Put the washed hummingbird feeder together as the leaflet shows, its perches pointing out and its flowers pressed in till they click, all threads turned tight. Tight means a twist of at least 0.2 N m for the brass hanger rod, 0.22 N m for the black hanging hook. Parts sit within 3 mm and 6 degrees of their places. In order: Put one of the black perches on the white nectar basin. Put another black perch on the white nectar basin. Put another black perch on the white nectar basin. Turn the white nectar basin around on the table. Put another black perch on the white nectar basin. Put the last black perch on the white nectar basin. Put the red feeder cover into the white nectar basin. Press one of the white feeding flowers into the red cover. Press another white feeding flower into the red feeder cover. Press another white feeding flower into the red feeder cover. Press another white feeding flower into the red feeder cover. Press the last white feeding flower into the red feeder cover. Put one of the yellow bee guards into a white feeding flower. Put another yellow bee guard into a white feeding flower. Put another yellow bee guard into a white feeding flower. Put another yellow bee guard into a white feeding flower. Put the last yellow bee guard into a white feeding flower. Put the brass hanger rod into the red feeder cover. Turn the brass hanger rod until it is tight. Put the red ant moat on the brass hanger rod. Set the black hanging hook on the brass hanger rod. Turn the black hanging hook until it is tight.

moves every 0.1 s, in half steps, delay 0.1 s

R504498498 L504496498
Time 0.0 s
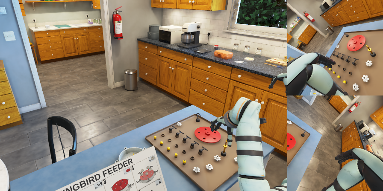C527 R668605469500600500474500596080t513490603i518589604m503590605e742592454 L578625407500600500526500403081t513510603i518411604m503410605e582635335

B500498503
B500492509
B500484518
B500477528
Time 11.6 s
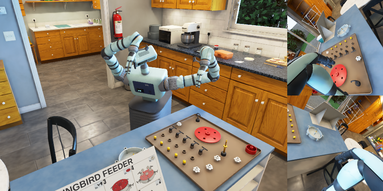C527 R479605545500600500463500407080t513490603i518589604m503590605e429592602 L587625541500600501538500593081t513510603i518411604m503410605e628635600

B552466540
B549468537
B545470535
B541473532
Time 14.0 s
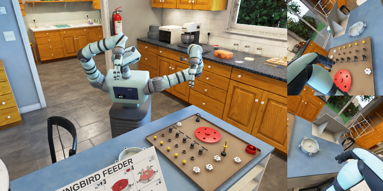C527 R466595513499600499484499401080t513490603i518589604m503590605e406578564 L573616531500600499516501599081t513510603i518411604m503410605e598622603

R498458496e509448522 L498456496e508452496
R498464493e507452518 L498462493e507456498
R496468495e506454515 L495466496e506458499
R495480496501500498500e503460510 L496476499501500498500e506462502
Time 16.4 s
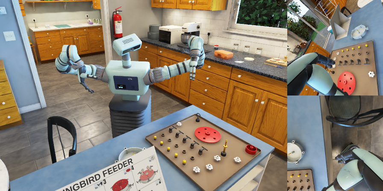C527 R426607489585540465474588539080t513490603i518589604m503590605e368603554 L573607529500600500516500599081t513510603i518411604m503410605e600610604

R347574508593608459500e427590528
R346574525597604463500e432582541
R353570543599598467500e439572552
R363564557597590470500e445560561
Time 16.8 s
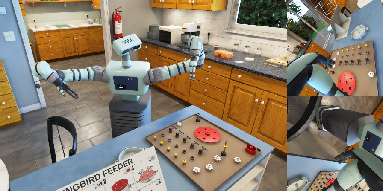C527 R391624493557556440548536580080t513490603i518589604m503590605e351622564 L573607529500600500516500599081t513510603i518411604m503410605e600610604

R374554568595584473500e452550561
R391542573590574477500e462540561
R408532574583566479500e468530556
R425520571576558482500e475520554
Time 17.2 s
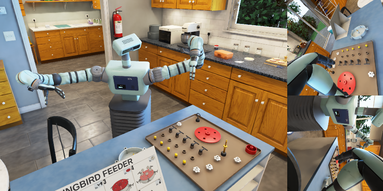C527 R363636511539585464590474535080t513490603i518589604m503590605e341631579 L573607529500600500516500599081t513510603i518411604m503410605e600610604

R438512566568548483500e480512547
R450504557558540486500e486506539
R463500547546532489500e489502532
R475496536533524492500e492502521
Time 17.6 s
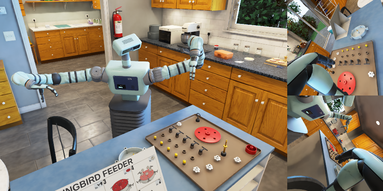C527 R353638522540591486591459497080t513490603i518589604m503590605e337633589 L573607529500600500516500599081t513510603i518411604m503410605e600610604

R486496525524514495500e498504513
R493496512512506497500e501500506
hold
hold
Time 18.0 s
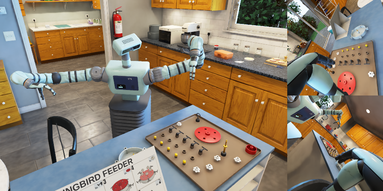C527 R351637525542591493589458486080t513490603i518589604m503590605e337633591 L573607529500600500516500599081t513510603i518411604m503410605e600610604

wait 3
R502496504
R502494504
hold
hold
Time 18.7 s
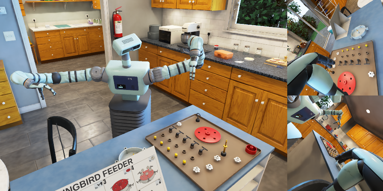C527 R351637525542591493589458486080t513490603i518589604m503590605e337633591 L573607529500600500516500599081t513510603i518411604m503410605e600610604

hold
Rt509506502i500504498m500501500
Rt536527499i501513494m500509498
Rt550553486i503524485m500519495
Rt538572469i504526481m500529488
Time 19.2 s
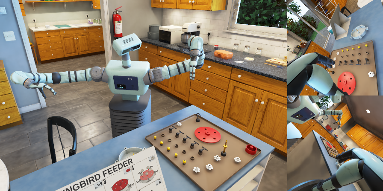C527 R351637525542591493589458486074t547513603i519601599m503599604e337633591 L573607529500600500516500599081t513510603i518411604m503410605e600610604

Rt501574460i504520483m500526486
Rt486549472i502511489m500519486
Rt485522487i501503497m500507494
Rt492505498i498494506m500498501
